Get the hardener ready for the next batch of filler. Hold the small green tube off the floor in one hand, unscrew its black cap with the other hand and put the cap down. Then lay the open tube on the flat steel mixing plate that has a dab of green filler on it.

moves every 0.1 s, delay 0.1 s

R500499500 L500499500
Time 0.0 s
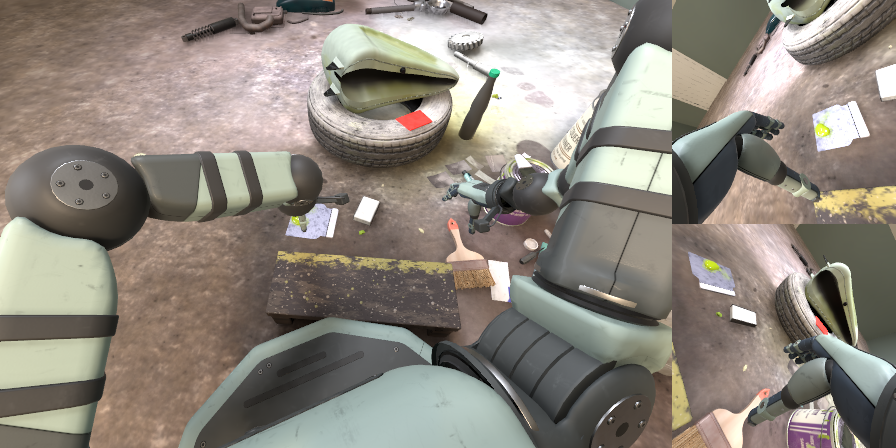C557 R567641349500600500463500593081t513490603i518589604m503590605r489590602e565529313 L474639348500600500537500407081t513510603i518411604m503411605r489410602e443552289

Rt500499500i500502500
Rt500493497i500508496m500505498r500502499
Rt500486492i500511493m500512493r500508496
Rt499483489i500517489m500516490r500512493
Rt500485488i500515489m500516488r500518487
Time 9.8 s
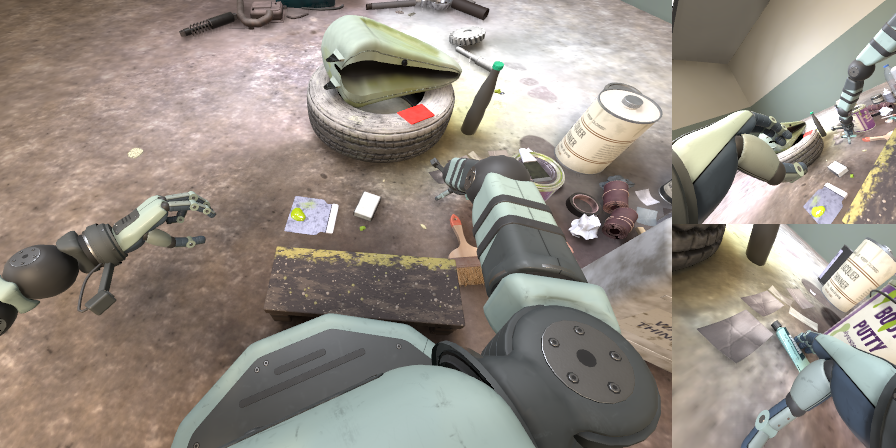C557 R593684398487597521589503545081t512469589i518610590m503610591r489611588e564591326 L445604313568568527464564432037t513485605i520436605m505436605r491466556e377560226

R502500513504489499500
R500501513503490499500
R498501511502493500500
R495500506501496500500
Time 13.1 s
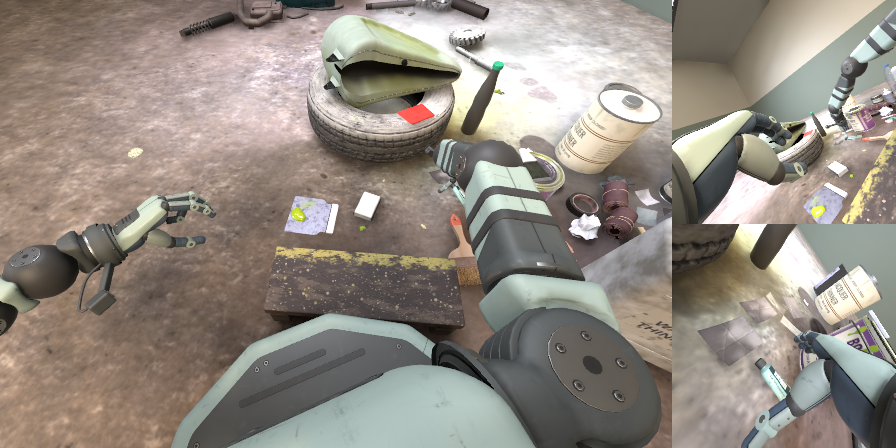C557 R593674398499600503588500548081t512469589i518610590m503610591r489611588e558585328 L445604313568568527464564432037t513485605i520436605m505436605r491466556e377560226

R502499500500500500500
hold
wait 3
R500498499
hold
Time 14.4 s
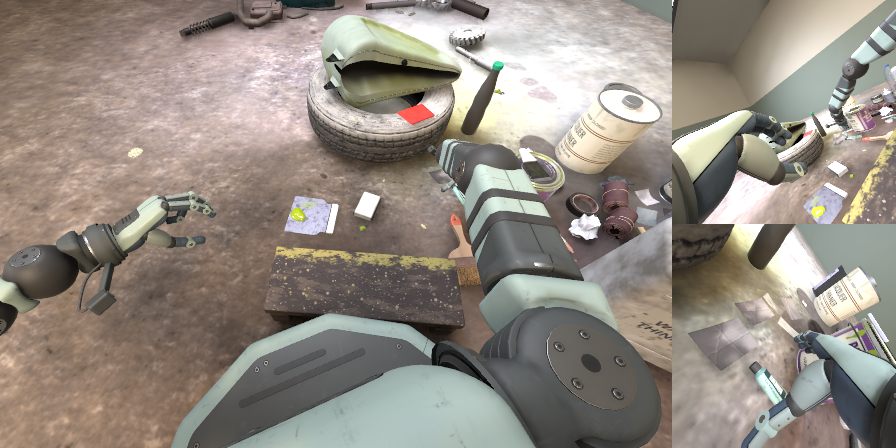C557 R595674398499600503588499548081t512469589i518609590m503610591r489611588e559586327 L445604313568568527464564432037t513485605i520436605m505436605r491466556e377560226

Rt501517512i502480512m502486511r501431480
Rt501514508i501487507m501485510r502446460
Rt499509504i500492504m501489506
Ri500498501r501494482
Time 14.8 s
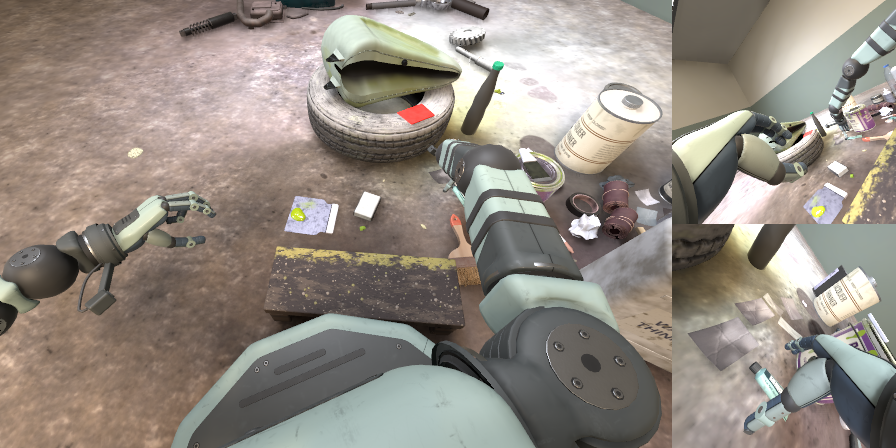C557 R595674398499600503588499548081t514485602i520591603m505596602r490540574e559586327 L445604313568568527464564432037t513485605i520436605m505436605r491466556e377560226

Rr501499494
Rt500502501i500494502m500498500
R501501499t500505501i500491501m500495500
R501503499500501500500t500508501i500489501m500492500
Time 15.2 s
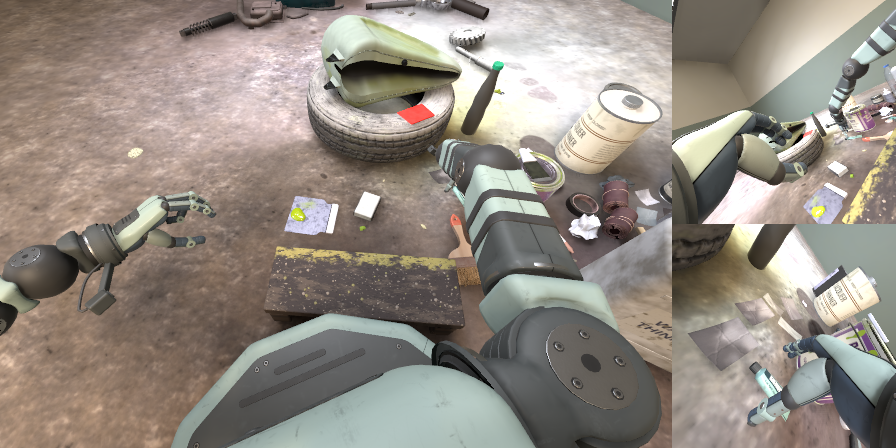C557 R595674398499600503588499548081t513490603i520589605m505589605r492534556e559586327 L445604313568568527464564432037t513485605i520436605m505436605r491466556e377560226

R502505499499502500500t500510501i500490500m500489500
R501505500t500511500i500490500m500489500
R502505499500501500500t500511500i500490500m500489500
R502504499500501500500t500511500i500497500m500490500
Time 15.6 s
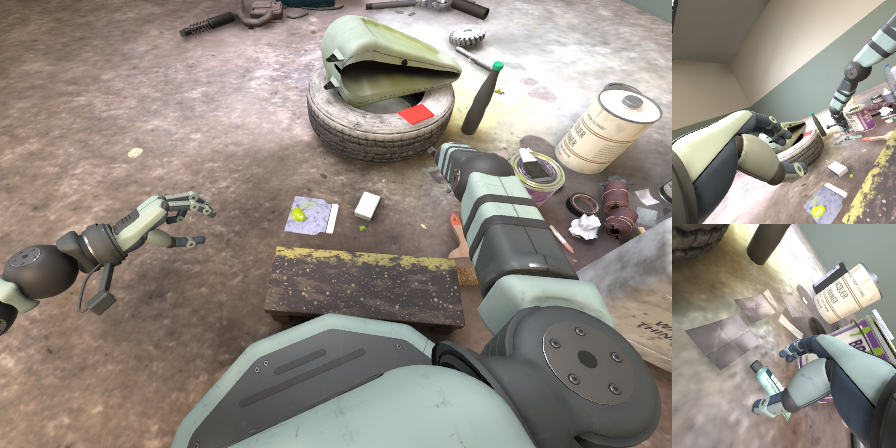C557 R595676398499600502588500547063t513500605i520575606m505578605r492534556e558590327 L445604313568568527464563432037t513485605i520436605m505436605r491466556e377560226

R502505499500501500500t500505500i500497500m500495500
R501505499500501500500t500501500i500500499m500499500
R500505499t500509499i500494499m500496499r500500499
R500504500t500501500i500499500m500498500r499500500
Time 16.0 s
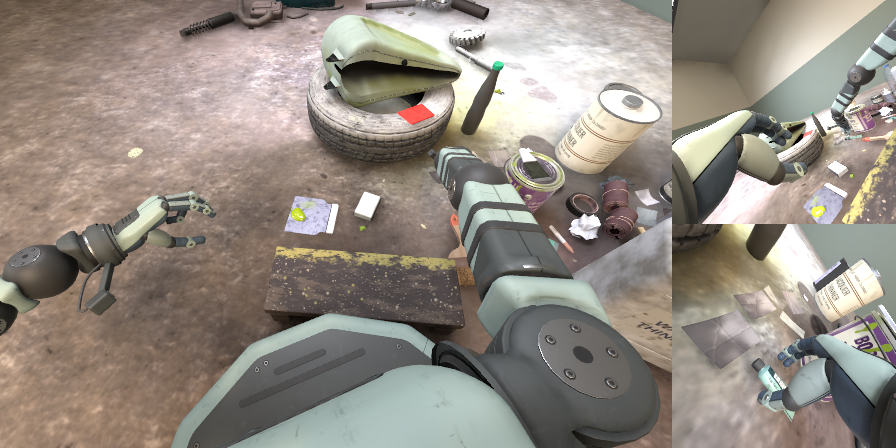C557 R596678398499600502589500545048t513509605i520569605m505570605r492534556e558595325 L445604313568568527464564432037t513485605i520436605m505436605r491466556e377560226

R500505499t500506499i500497500m500496499r500500499
R500505499t500498500i500501500m500500501r500500501
R500505499
R499504500m500501500
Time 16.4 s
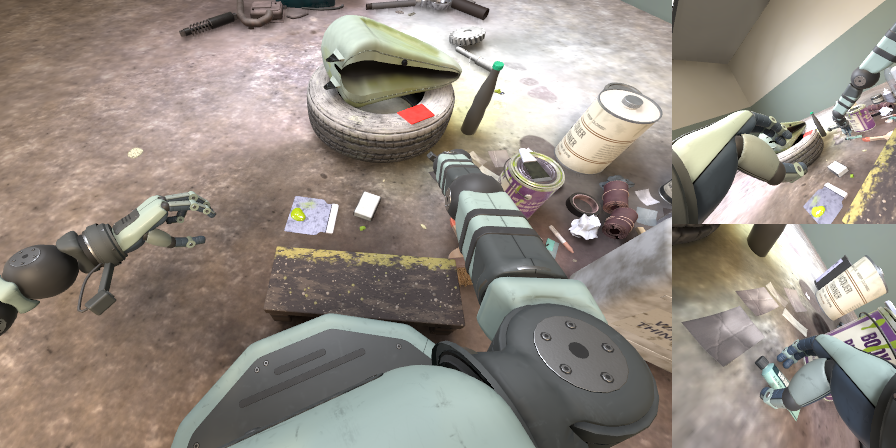C557 R596681397499600502589500545040t513514604i520566605m505567605r492534555e558599324 L445604313568568527464564432037t513485605i520436605m505436605r491466556e377560226

R499503500
R500502499r500500499
R500503499
R500504499
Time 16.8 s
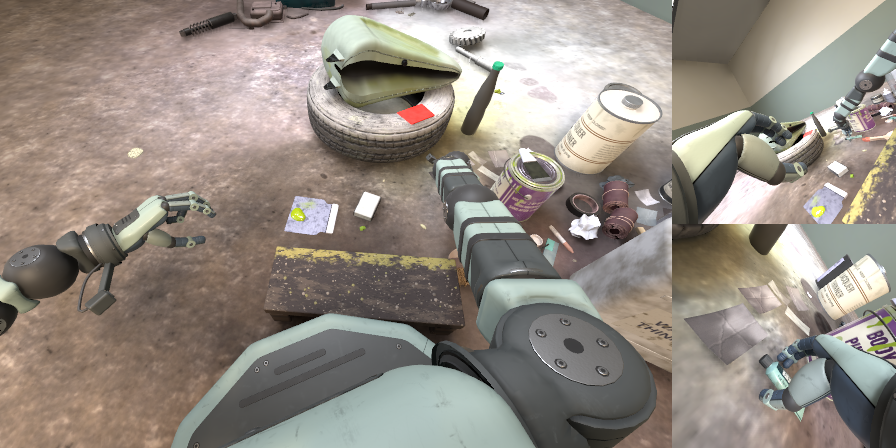C557 R596682398499600502589500545043t513512604i520567605m505567605r492534556e558603322 L445604313568568527464564432037t513485605i520436605m505436605r491466556e377560226

R500499499m500501501
hold
hold
hold
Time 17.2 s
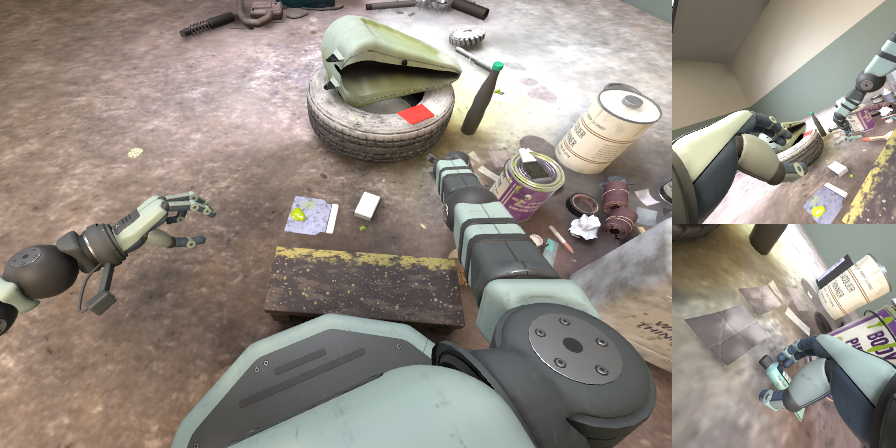C557 R596682398499600502589500545044t513511604i520567605m505567605r492534555e558604322 L445604314568568527464564432037t513485605i520436605m505436605r491466556e377560226

hold
hold
R500499498t500502500i500498500m500498500
Rt500505500i500495500m500495500
R499499498
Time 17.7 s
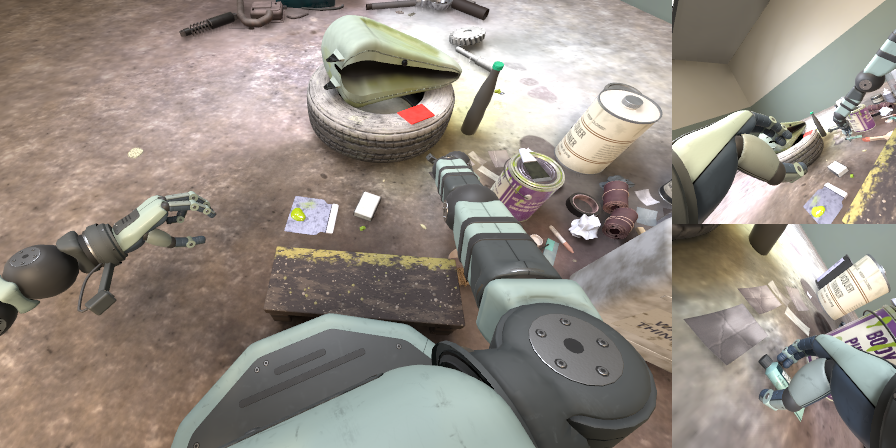C557 R596682398499600502589500545042t513512604i520567605m505567605r492534555e558603322 L445604313568568527464564432037t513485605i520436605m505436605r491466556e377560226

Rt500505500i500495500m500495500
R499498499499500500500t500504500i500496500m500495500
Rt500504500i500496500m500495500
R499498499t500503500i500496500m500495500
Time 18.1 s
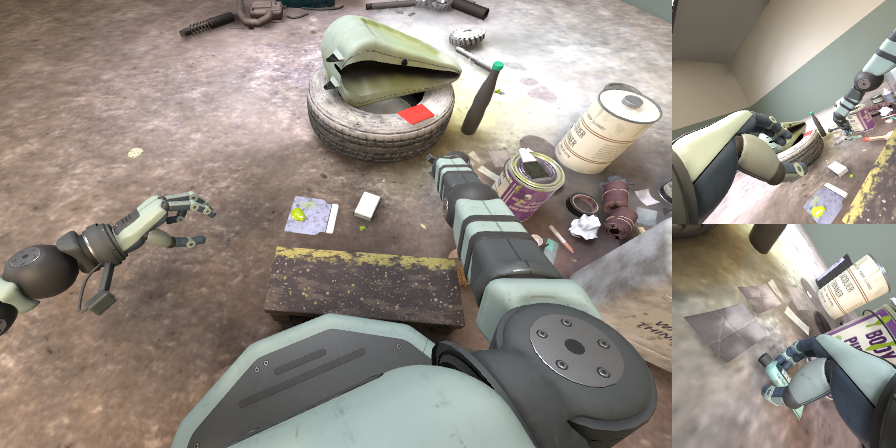C557 R596682397499600501589500545031t513517604i520561605m505561605r492534555e558602323 L445604313568568527464564432037t513485605i520436605m505436605r491466556e377560226

R499499498t500503500i500496500m500495500
Rt500503500i500496500m500495500
Rt500504500i500496500m500495500
Rt500499500i500496500m500499500
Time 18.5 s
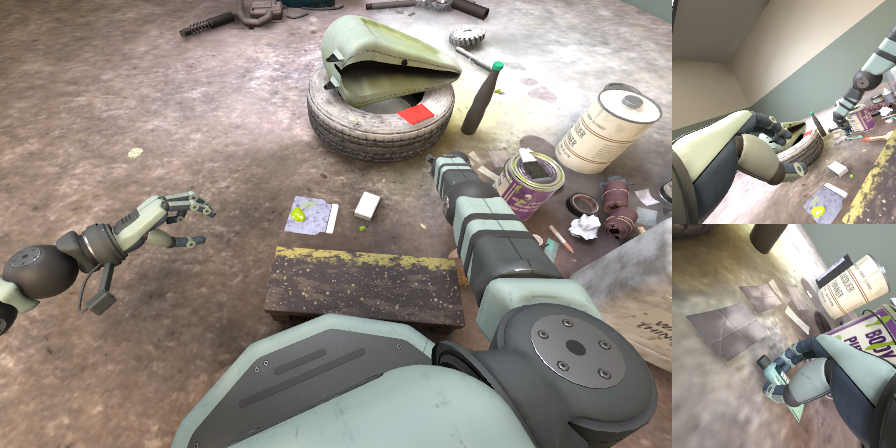C557 R595682397499600501589500545023t513520604i520556605m505556606r492534555e557601323 L445604313568568527464564432037t513485605i520436605m505436605r491466556e377560226

Ri500496500m500500499
Ri500496500
Rt500505499i500499500m500497499
Rt501513497i500497499m500494498r500500499
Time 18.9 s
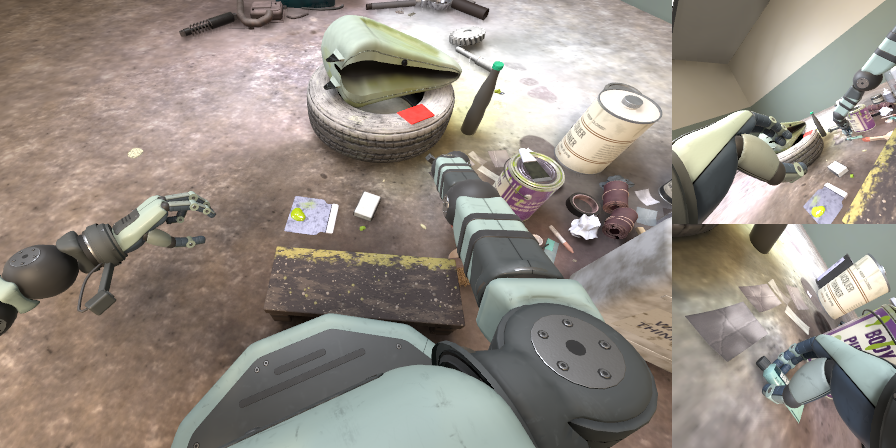C557 R596682397499600501589500545023t513518604i520552605m505555605r492534555e557601323 L445604313568568527464564432037t513485605i520436605m505436605r491466556e377560226

Rt501520495i499494498m500491497r500500497
R501497499t502524492i498490496m499489495
R501487498501498501500t502527490i498487495m499486494 L500499500502502501500
R499477498502494503500r500500498 L500499499505505502500
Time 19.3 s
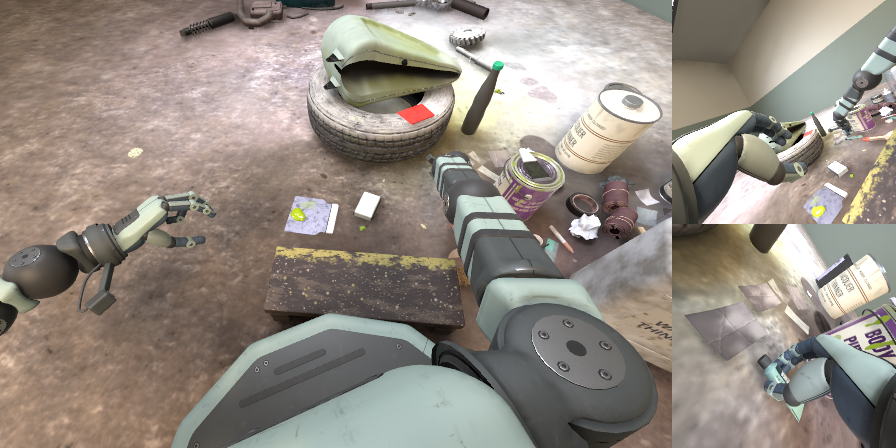C557 R596682397499600501589500545017t513523604i519552605m505553605r492534553e557601323 L445604313568568527464564432037t513485605i520436605m505436605r491466556e377560226

R487469498502490505500t502527490i498487495m500486494r500500498 L500499499508508503500
R474468496502487507500i498487495r500500498e524440502 L500500500510510504500
R461470497503486508500m499486494r500500498e519449498 L500500500512511505500e501502507
R451480497503486508500 L500500499512512505500
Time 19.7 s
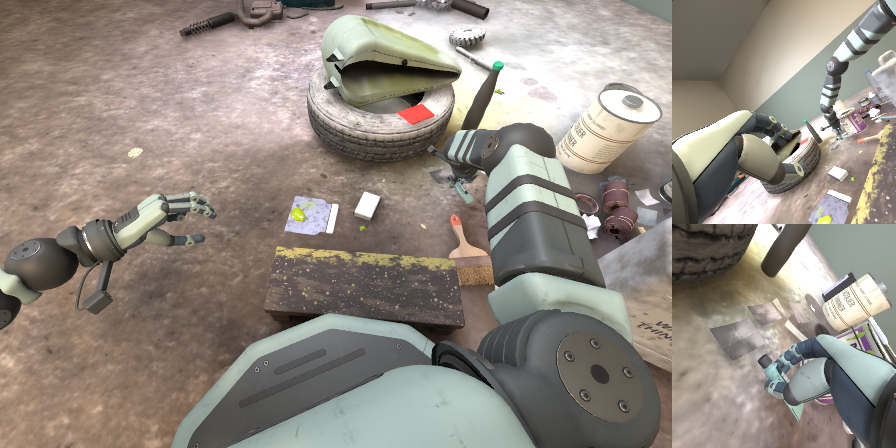C557 R588669396491600504581505558016t513524604i519552605m507553605r492534550e565576327 L445604314568568527453569445037t513485605i520436605m505436605r491466556e377560229

R446487496502486508500t502526489r500501498 L500500500512513505500
R446490493502486508500 L501500500513513505500
R447489490502487508500 L500499499513512505500
R447489486502487508500 L500499499512512505500
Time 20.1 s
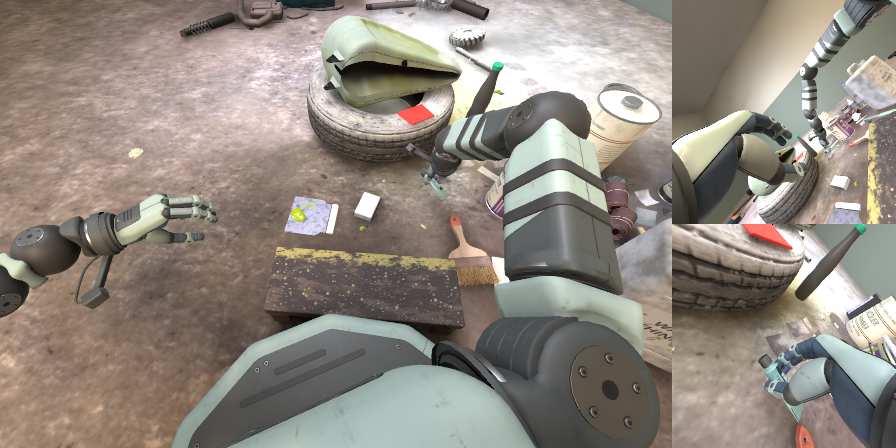C557 R566664394479598505567511574015t514524604i519552605m505553605r492535548e567564326 L445604313568568527440573468037t513485605i520436605m505436605r491466556e378561233

R449488483503486508500r500501499 L500499500512513505500
R450487481503486508500 L500499500512513505500
R451486479503486508500 L501499500512512505500
R451485477503486508500 L501499499513512505500
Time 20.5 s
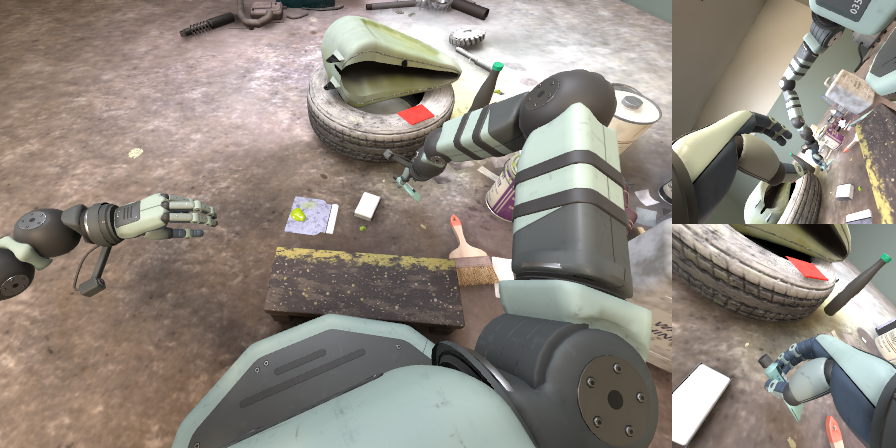C557 R544659387468595503549514586015t514524604i519552605m505553605r492536547e568556325 L444604313568568527431572493037t513485605i520436605m505436605r491466556e380561239

R453485475503486508500 L500500499513513505500
R454485473502486508500 L500500500512513505500
R455485472502487508500 L500500500512512505500
R456483470503487508500 L500499500512512505500
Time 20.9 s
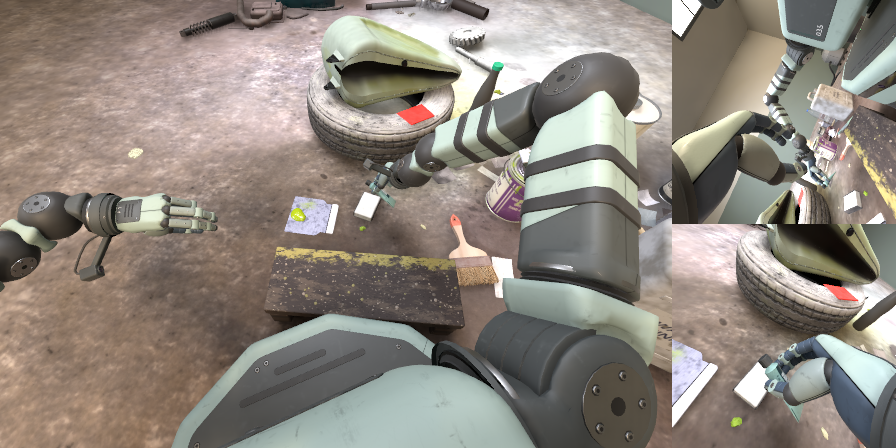C557 R524653376457590499529514595015t514524604i519552605m505553605r492536547e569551323 L445604313568568527427565519037t513485605i520436605m505436605r491466556e382560244

R457483469503486507500 L500499500512512505500
R457483468503486507500e500496498 L501499499513513505500
R459483466502486508500 L502501500513513505500
R461482465502487508500 L504503501512512505500
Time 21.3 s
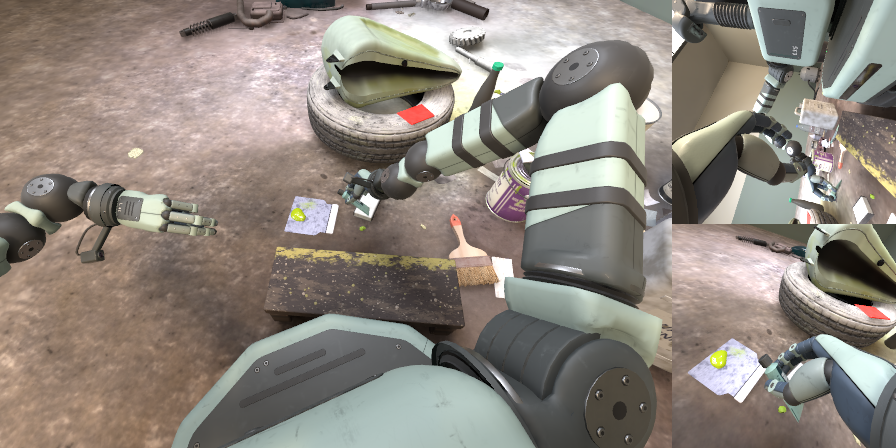C557 R505646362449586494508512599015t514524604i519552605m505553605r492536547e568547322 L445604313568568527428554543037t513485605i520436605m505436605r491466556e385558249

R461481465503487507500 L507506502512512505500
R461482464503487507500 L511510504512512505500
R463482463503487508500 L514514506513512505500
R464481462502487508500 L516516506513513505500
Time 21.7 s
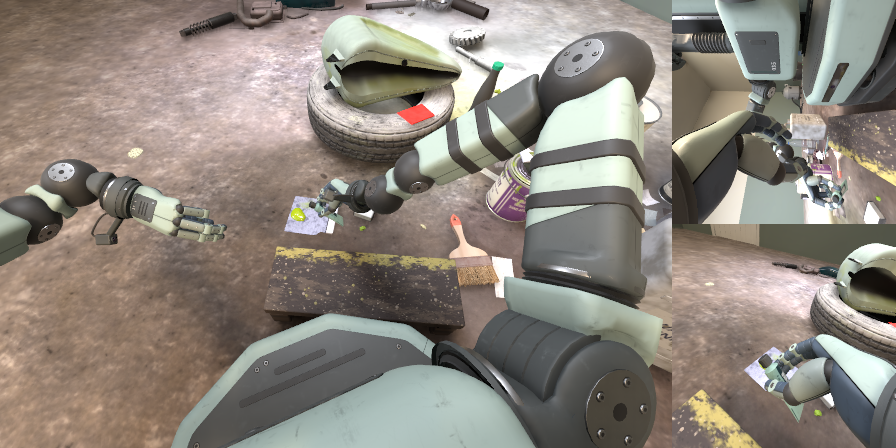C557 R489638347442580487488508599015t514524604i519552605m505553605r492536547e566545321 L448607315568568527434540564037t513485605i520436605m505436605r491466556e389556256

R465481461502487507500 L516516506512513505500
R465481460503487507500t501525490 L516514506512512505500
R470483464502488507500 L513512505511511505500
R477486472502491505500 L509508503509508504500
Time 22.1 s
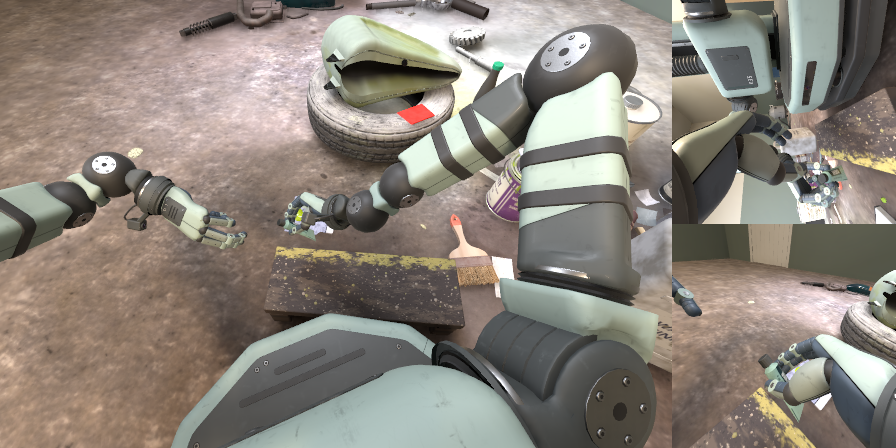C557 R474630330437575478470502595015t513524604i519552605m505553605r492536547e562544322 L455614318568568527445523581037t513485605i520436605m505436605r491466556e398554266

R485491482501494503500 L505505501506505502500
hold
R499499498 L501500500
L500499500500500500500
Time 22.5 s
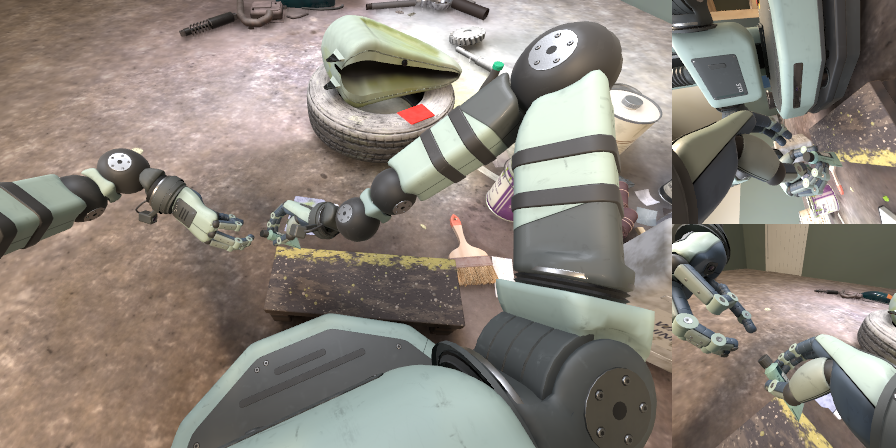C557 R469627324436572474463500593015t513524604i519552605m505553605r492536547e558544322 L457616318568568527450515585037t513485605i520436605m505436605r491466556e402552269

hold
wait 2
L506504501505505502500t500499500i500502500m500502500
L511508503511511505500t500495500r500500499
L514510504513513506500t500499500i500501500r501500500
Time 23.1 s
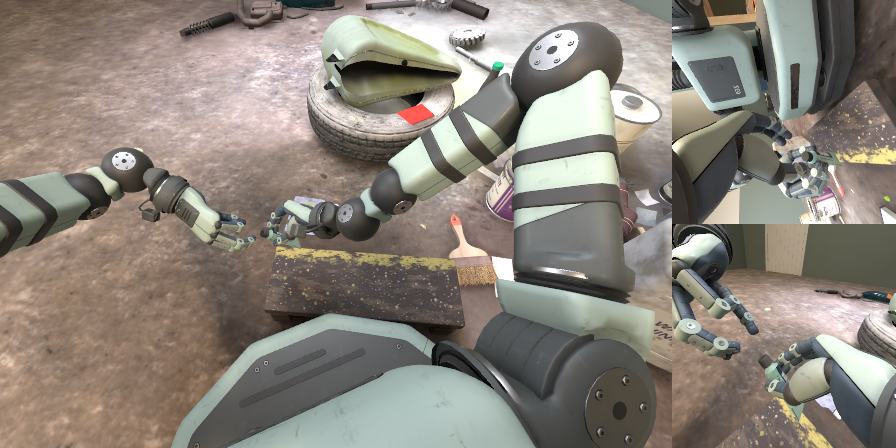C557 R469627324436572474463500593015t513524604i519552605m505553605r492536547e558544323 L458617319568568527454510588035t513485605i520437605m505437605r491466556e404552270

L513510504513513505500
L512510503513513505500
L509508503513512505500
L505504502508508503500r499500500
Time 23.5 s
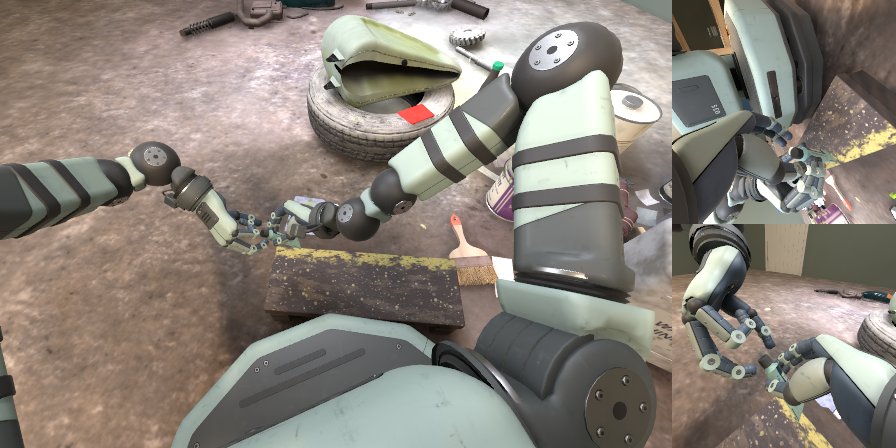C557 R469627324436572474463500593015t513524604i519552605m505553605r492536547e558544322 L463621320568568527472490595033t513484605i520438605m505438605r492466556e415547276

hold
Rt501525490m499485493
hold
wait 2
L502500500t500496500i500503500m500504500
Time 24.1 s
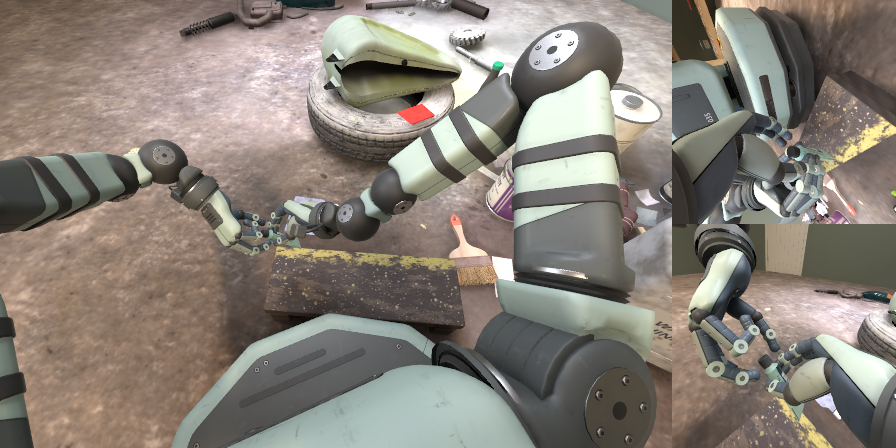C557 R469627324436572474463500593015t513524604i519552605m505553605r492536547e558544322 L464622321568568527477485596034t513484605i520438605m505438605r491466556e418546277

L503500500t500495500i500505500m500505500
Lt500495500m500505500
L501500500t500495500i500505500m500505500
L501500500t500495500i500505500m500505500
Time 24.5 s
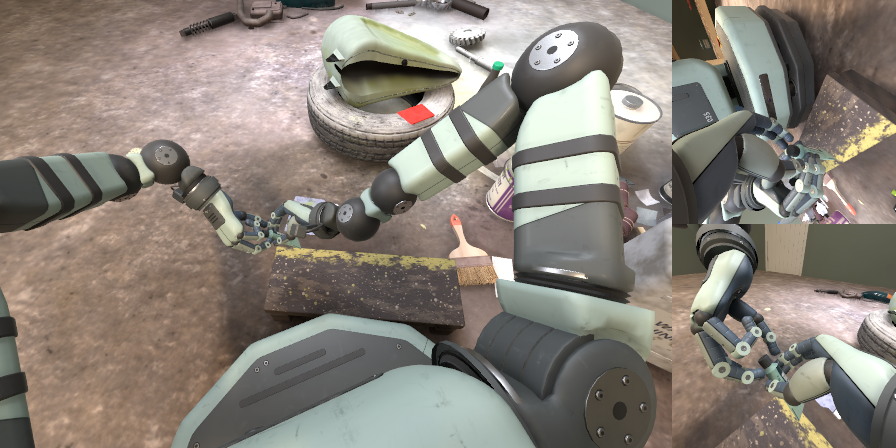C557 R469627324436572474463500593015t513524604i519552605m505553605r492536547e558544322 L464622321568568527477485596024t513479605i520442605m505443605r491466556e419546278

Lt500495500i500505500m500505500
Lt500496500i500505500m500506500
Lt500495500i500505500m500506500
Lt500495500i500505500m500506500
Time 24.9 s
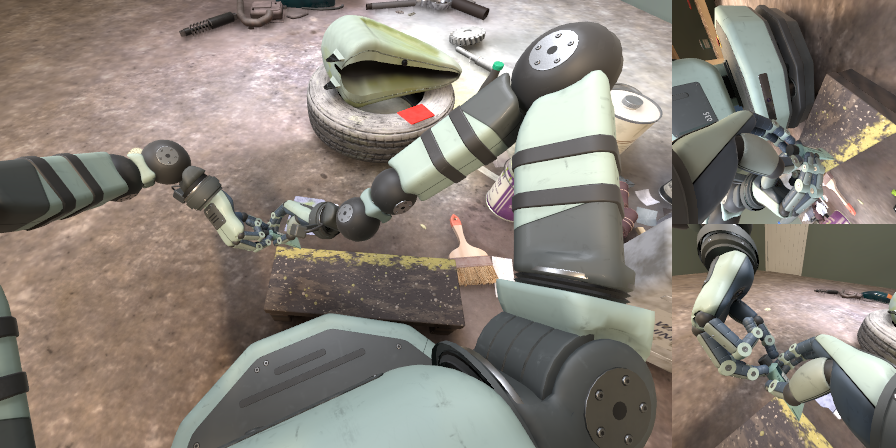C557 R469627324436572474463500593015t513524604i519552605m505553605r492536547e558544322 L465623321568568527477485596013t513474605i520448605m505449606r491466556e419546278

Lt500499500i500505500m500506500
Li500500499m500506500
Lt500493498i499504499m500502499
Lt501483495i499506498m500504497r500500498
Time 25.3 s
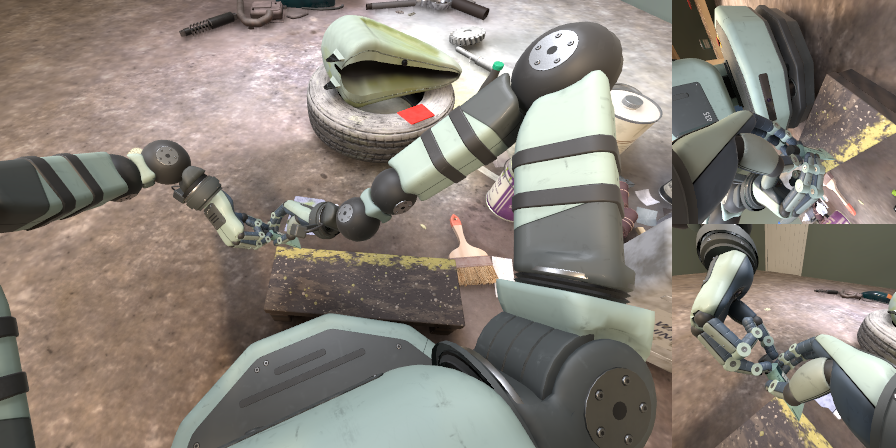C557 R469627324436572474463500593015t513524604i519552605m505553605r492536547e558544322 L465623321568568527477485596009t513474605i520450606m505455606r491466556e419546278

Lt502481493i499508497m499505495
Lt502483494i499509497r500500497
Li498510496m499507496
Li497511496m500505499r500500498
